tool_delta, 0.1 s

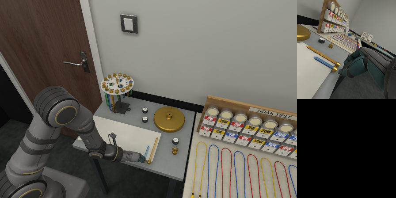R -31 790 422, 35 90 27, 91 -26 -31, 12, tips 13 22 105, 13 56 105, 5 37 62. Base. Camera 847, 1 69 72, 100 -1 0

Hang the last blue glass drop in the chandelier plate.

R502502519501524499499t500500500i500499500m500499500 B500500500
